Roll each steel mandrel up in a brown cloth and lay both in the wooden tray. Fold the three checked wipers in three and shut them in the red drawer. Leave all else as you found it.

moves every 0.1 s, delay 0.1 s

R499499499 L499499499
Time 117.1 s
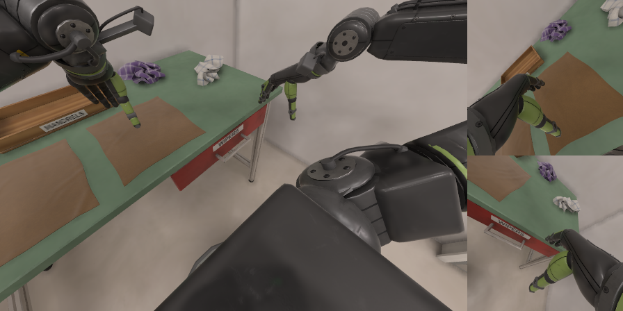C551 R531571353500600499433501574096t515488623i521606624m504606625r487607622l472604602e602510285 L434557332500600500566500425096t515512623i521394624m504394625r487393622l472396602e401528256 E458552

E510499
E534495
E567490
E599486
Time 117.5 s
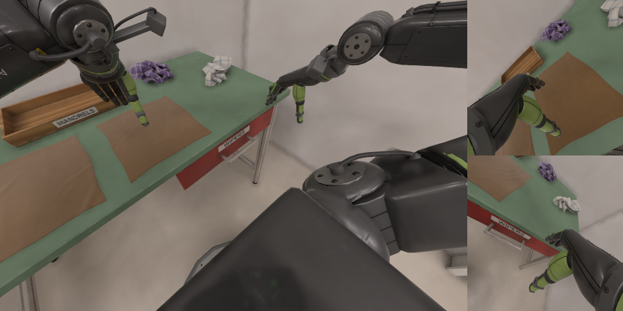C550 R540571350500600499439501579096t515488623i521606624m504606625r487607622l472604602e605510277 L442557336500600500560500420096t515512623i521394624m504394625r487393622l472396602e403528263 E462551

E620483
E626482
E615483
E588487
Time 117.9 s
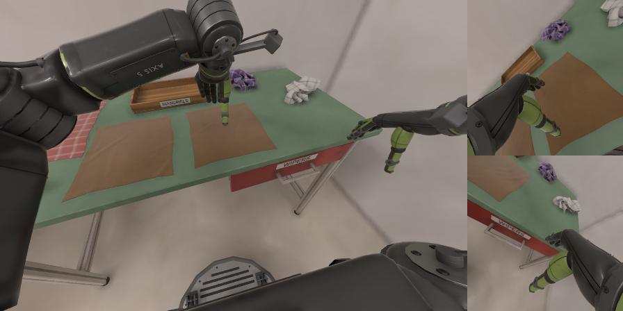C546 R591573315500600499484501599096t515488623i521606624m504606625r487607622l472604602e613512219 L498559349500600500515500401096t515512623i521394624m504394625r487393622l472396602e429529304 E491547

E553493
hold
hold
hold
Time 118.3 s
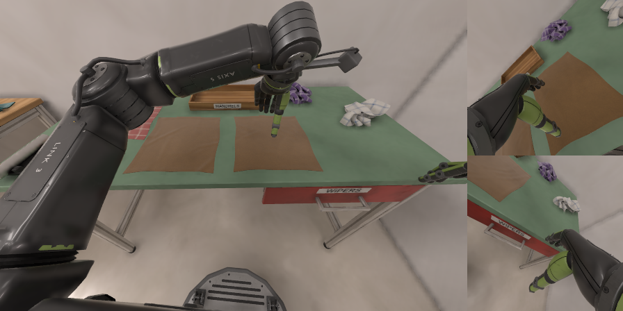C544 R608573290500600499509501600096t515488623i521606624m504606625r487607622l472604602e606512191 L526559345500600500490500400096t515512623i521394624m504394625r487393622l472396602e448530317 E505545

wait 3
E503499
E521494
E550487
E584479
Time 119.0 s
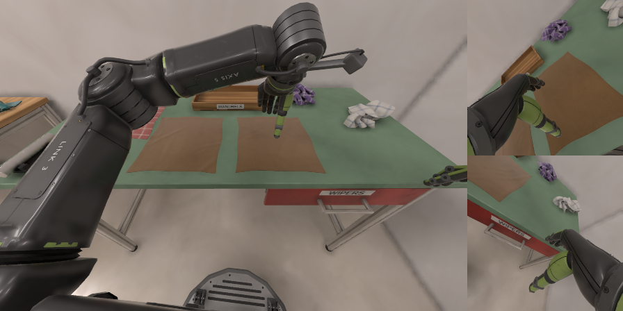C544 R609573288500600499510501600096t515488623i521606624m504606625r487607622l472604602e606512190 L528559345500600500489500401096t515512623i521394624m504394625r487393622l472396602e449530318 E505545

E608473
E616471
E605474
E577481
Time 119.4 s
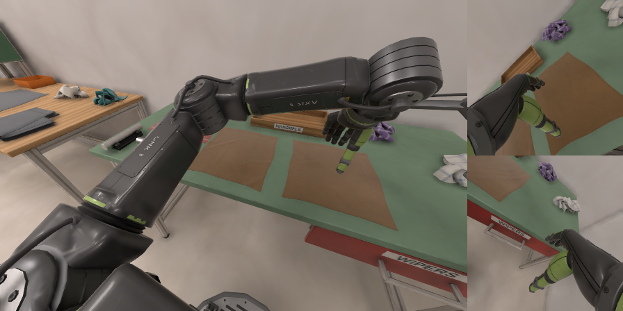C539 R621575245499600500544501590096t515488623i521606624m504606625r487607622l472604602e584514154 L566561326500600500455500411096t515512623i521394624m504394625r487393622l472396602e483532328 E526540

hold
hold
hold
hold
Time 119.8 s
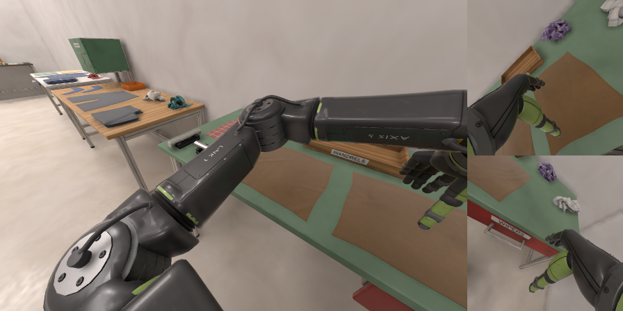C534 R619577204499600500571501571096t515488623i521606624m504606625r487607622l472604602e555516129 L593563299500600500429500430096t515512623i521394624m504394625r487393622l472396602e515533327 E545535

hold
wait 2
R500498500
R500494500e500496500 L499495500e501496499
R499489501e500490500 L499489500e501490499
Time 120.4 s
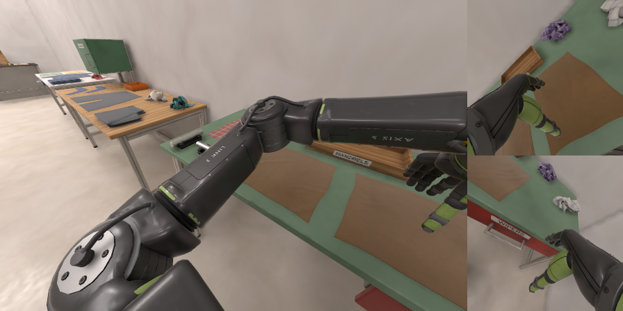C534 R619577203499600500571501570096t515488623i521606624m504606625r487607622l472604602e554516129 L593563298500600500428500430096t515512623i521394624m504394625r487393622l472396602e516533327 E545535

R499484501e501484500 L500484501e501484499
R499480501e501481500 L500480501e501480499
R499475501e500480499 L499475501e501477499
R499472501e499479499 L499473501e500476498
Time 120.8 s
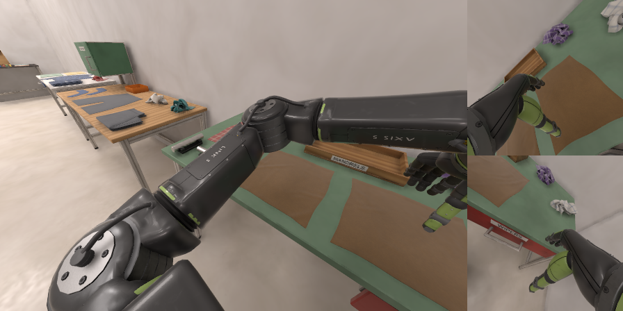C534 R619576203499600500571501570096t515488623i521606624m504606625r487607622l472604602e554517129 L593562298500600500428500430096t515512623i521394624m504394625r487393622l472396602e516534327 E545535

R500475500e500480500 L499476500e500477499
R500479500e500480500 L499479500e501479499
R499479501e500480500 L499479501e501480499
R499480501e500481500 L499480501e501481499
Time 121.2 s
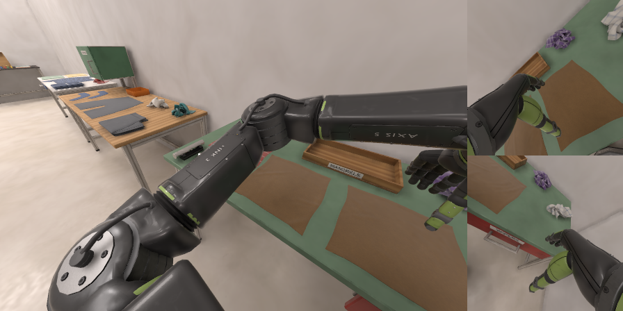C534 R619575203499600500571501570096t515488623i521606624m504606625r487607622l472604602e554517128 L593561298500600500428500430096t515512623i521394624m504394625r487393622l472396602e515533327 E545535

R499481501e501482500 L499481501e501481499
R499479500e501482499 L499480501e501480499
R499478500e500480499 L499478500e501479499
R499478501e500479500 L499478500e501479499
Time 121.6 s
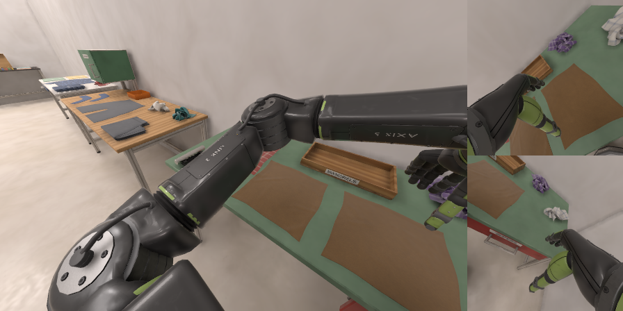C534 R619575203499600500571501570096t515488623i521606624m504606625r487607622l472604602e554516128 L593561298500600500428500430096t515512623i521394624m504394625r487393622l472396602e515532327 E545535

R499480501e501480500 L499480500e501480499
R499479501e500480500 L499480501e501480500
R499479500e500480500 L499480501e501480500
R499478500e500480500 L499479501e501479499
